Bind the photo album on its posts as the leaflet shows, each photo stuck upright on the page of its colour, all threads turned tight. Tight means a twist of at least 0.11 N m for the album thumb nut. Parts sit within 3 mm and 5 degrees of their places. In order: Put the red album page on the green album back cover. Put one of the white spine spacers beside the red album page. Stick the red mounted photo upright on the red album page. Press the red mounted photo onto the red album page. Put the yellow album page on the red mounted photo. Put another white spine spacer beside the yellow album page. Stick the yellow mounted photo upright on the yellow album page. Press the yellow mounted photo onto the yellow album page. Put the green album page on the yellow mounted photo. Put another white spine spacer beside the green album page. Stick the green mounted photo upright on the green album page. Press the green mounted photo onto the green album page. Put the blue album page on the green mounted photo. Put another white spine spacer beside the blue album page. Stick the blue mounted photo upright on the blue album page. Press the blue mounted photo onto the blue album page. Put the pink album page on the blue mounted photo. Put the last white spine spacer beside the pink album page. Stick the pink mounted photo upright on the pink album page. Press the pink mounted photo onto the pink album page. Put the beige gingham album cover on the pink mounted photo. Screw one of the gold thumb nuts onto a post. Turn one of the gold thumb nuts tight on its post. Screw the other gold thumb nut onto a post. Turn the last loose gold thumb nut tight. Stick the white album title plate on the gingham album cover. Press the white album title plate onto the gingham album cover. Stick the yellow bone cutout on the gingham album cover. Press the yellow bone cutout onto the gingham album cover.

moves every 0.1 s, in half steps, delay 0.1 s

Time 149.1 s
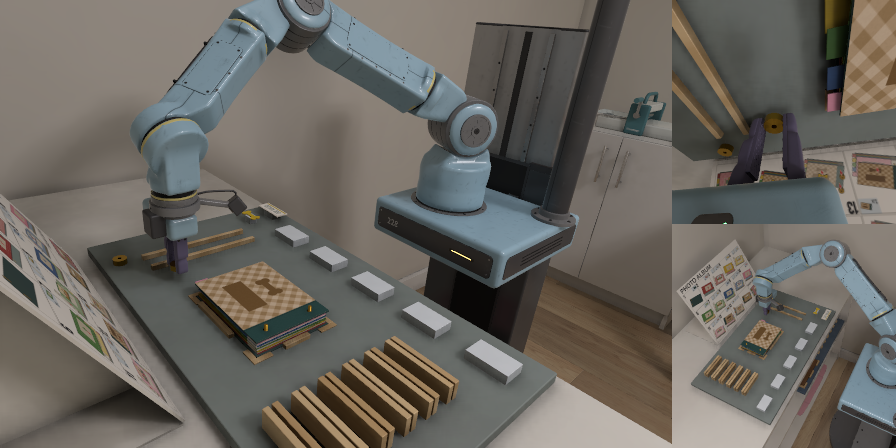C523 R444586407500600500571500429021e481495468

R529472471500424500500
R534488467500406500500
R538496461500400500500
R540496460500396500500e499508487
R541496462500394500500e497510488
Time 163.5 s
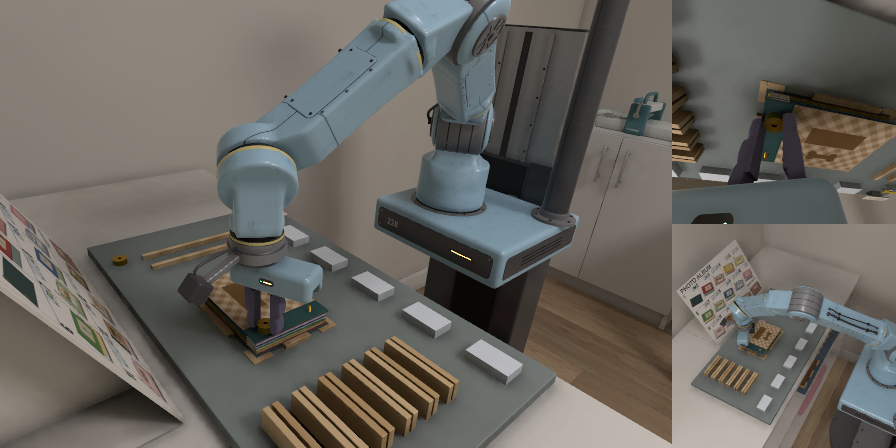C523 R479586373500600500412500547028e537492411

hold
R500500500500490500500
R497500497500460500500
R493500494500430500500
R494500491500408500500
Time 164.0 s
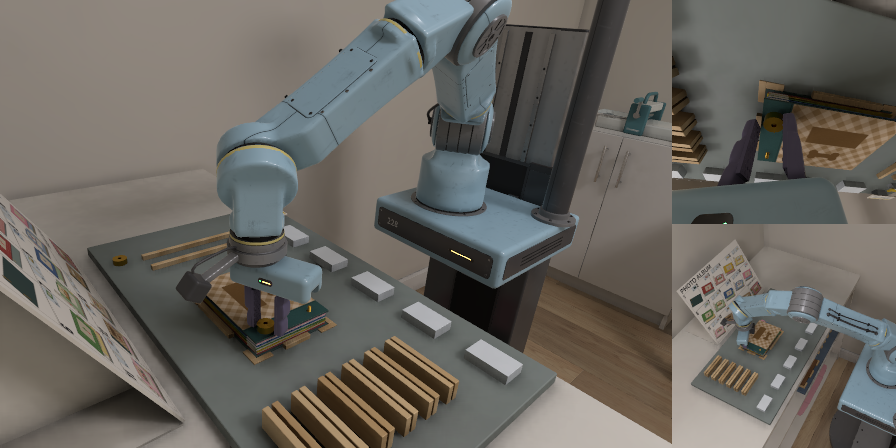C523 R478586372501600500405501530028e534491413

R498500490500394500500
R502500488500392500500
R506500487500390500500
R509500490500390500500
R510500492500390500500
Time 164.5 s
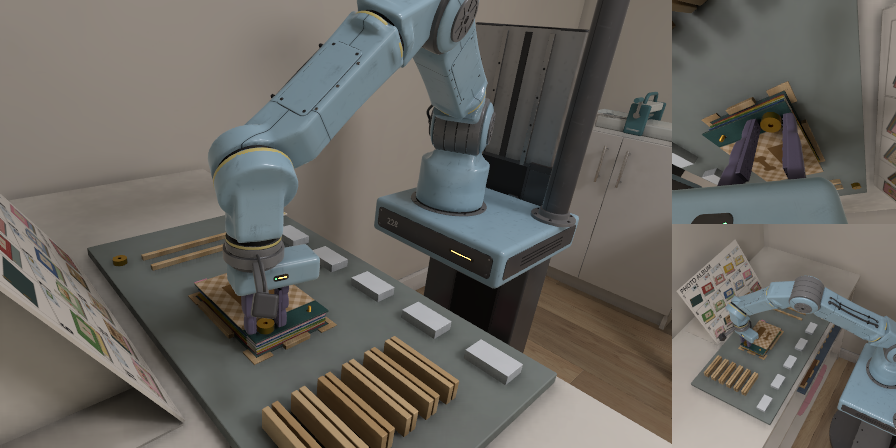C523 R479586369501600500424500435028e526489418

R510500494500390500500
R511500496500390500500
R513500499500392500500
R512500502500392500500
R512500504500392500500
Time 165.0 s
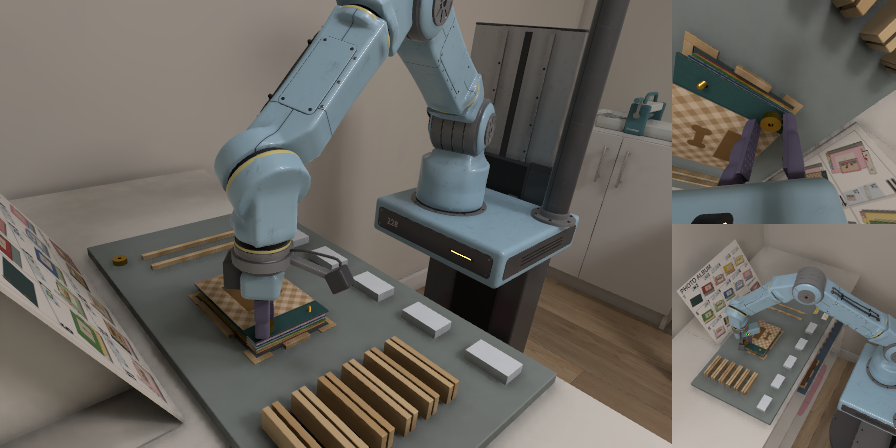C523 R482586368501600500519500402028e519487424

R511500506500390500500
R510500509498390501500
R507500512498392501500
R505500513500392500500
R503500512500390500500
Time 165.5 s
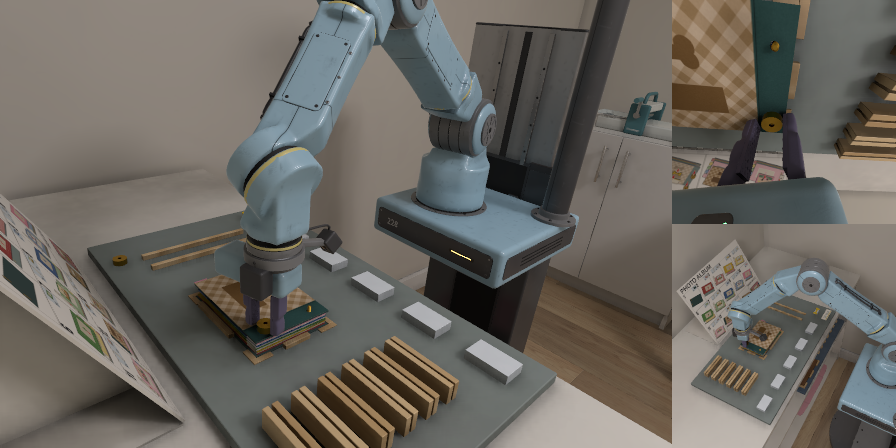C523 R484586371500600499594500467028e512486431

R498500512500388500500
R496500512500390500500
R496502512500392500500
R494502511500392500500
R490500508500392500500e464514527
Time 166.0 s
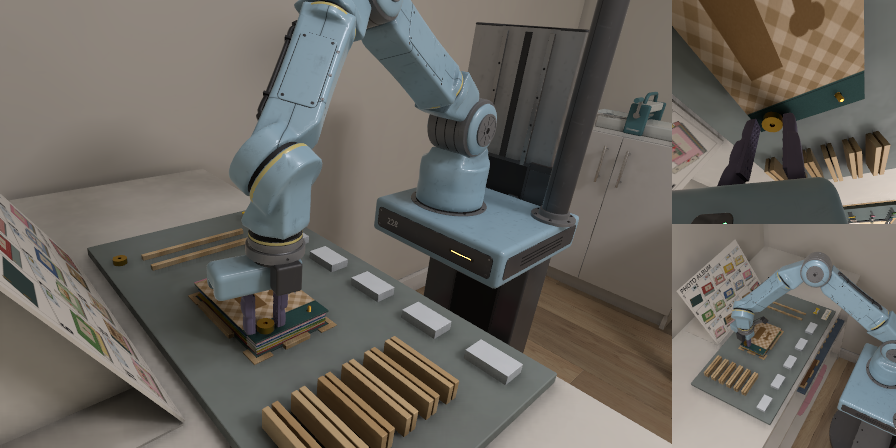C523 R484586374500600500575500566028e504487437

R489500504498396501500
R488500503497398499500
R490500502500400500500
R489502500500396500500e455538527
R488502498500394500500e432562540
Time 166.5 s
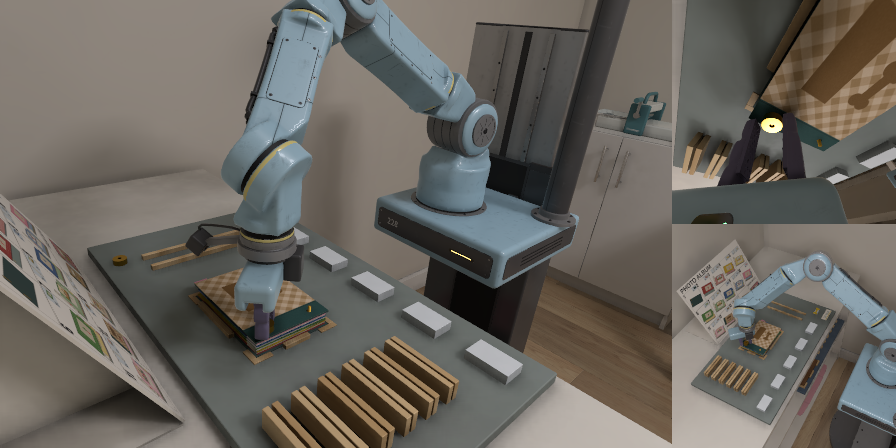C523 R481585375500600499486501599028e494493444

R487500494500404500500e444558533
R493498492500418500500e474534510
R498500494500450500500e494512500
R499502498
hold
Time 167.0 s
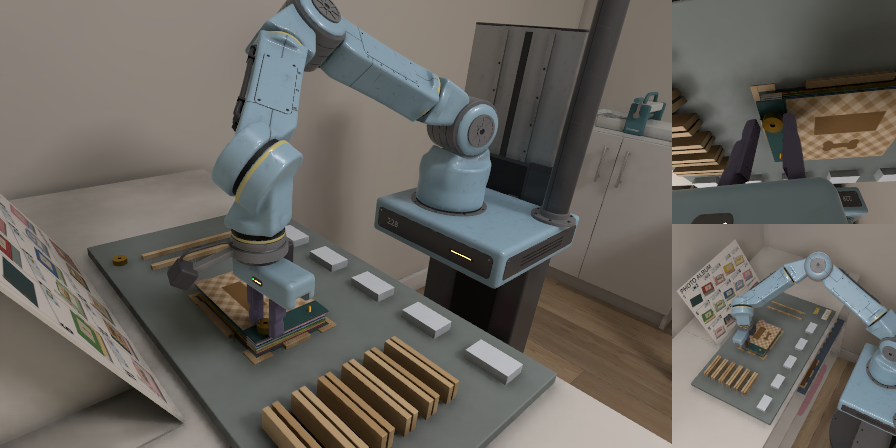C523 R479586374500600499425501567028e487501448

hold
R502500499
R503500497500500500489
hold
hold
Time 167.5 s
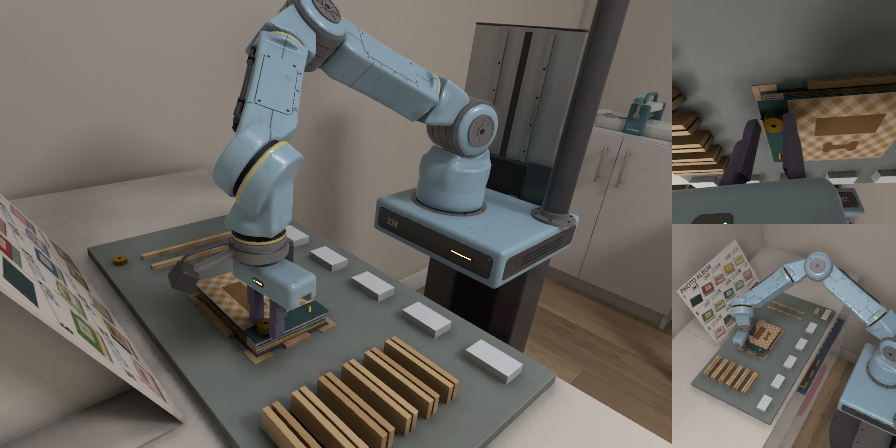C523 R479586373500600499426501567022e487501448

hold
R500500500500500500492
hold
R500500500500504500500
R503500501500532500500
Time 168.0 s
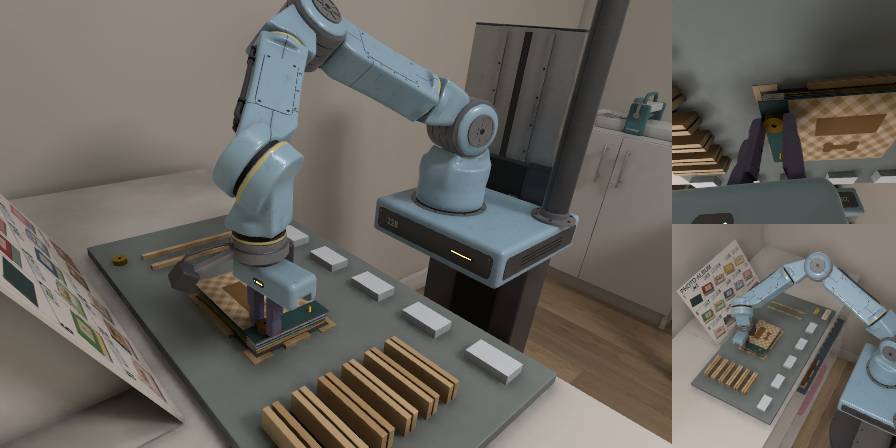C523 R479586373500600499426501568021e487501448

R506500504500566500500
R508500503500590500500e530466484
R510502503500602500500e557444464
R509500501500604500500e560448461
R511500500500602500500e543468472
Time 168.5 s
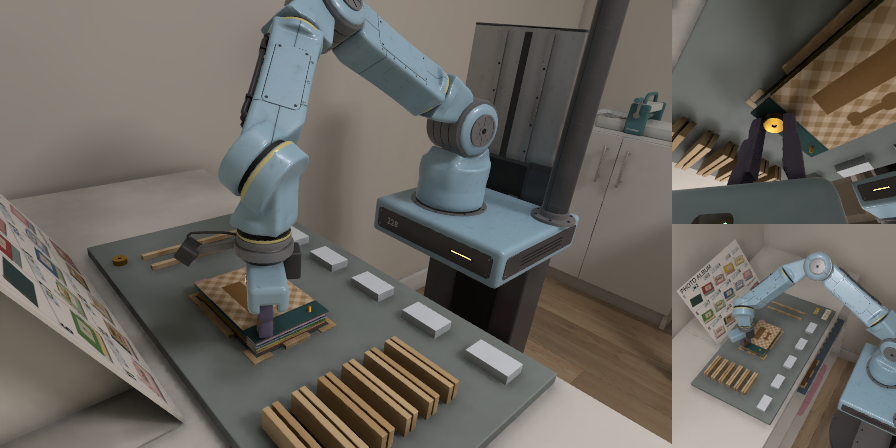C523 R481586374501600499499501600021e496491442

R509500496500604500500
R509500494502604499500
R508500493502604499500
R507500491500606500500
R504500490500608500500
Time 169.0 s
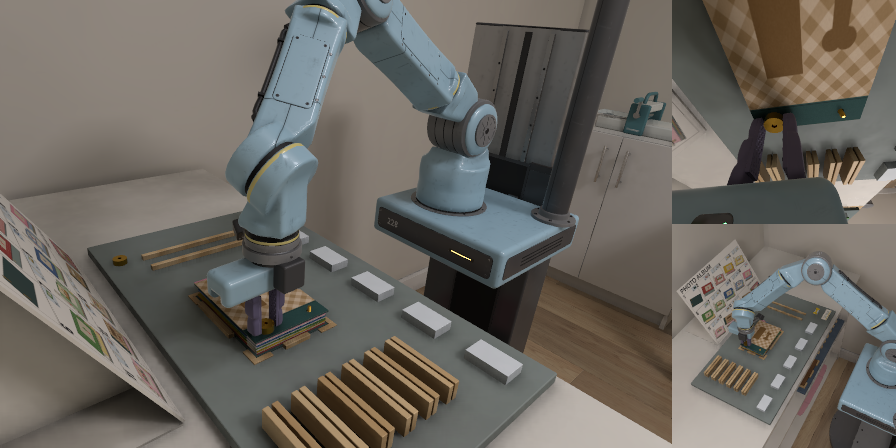C523 R483586373501600499584500554021e505487436

R504500488500610500500
R502500488500612500500
R499500487500612500500
R496500489502614499500
R494500490502614499500
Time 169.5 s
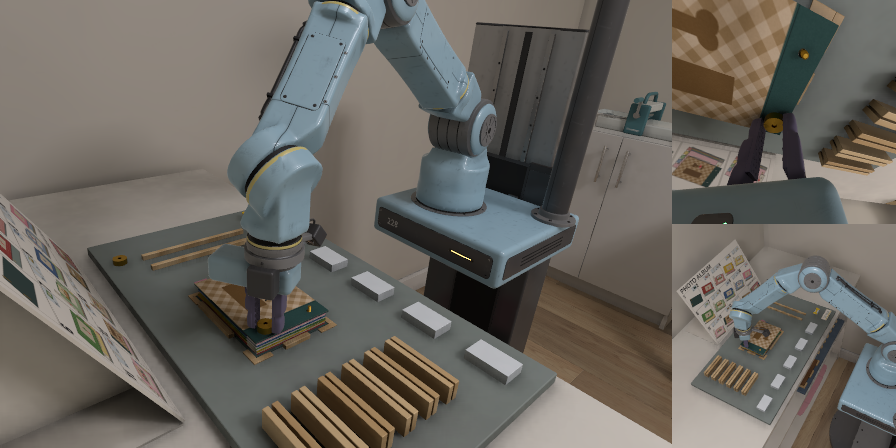C523 R484586370500600500588499452021e513486429

R492500490500612500500
R491500493500612500500
R489500494500614500500
R488500496500614500500
R489500500502612499500
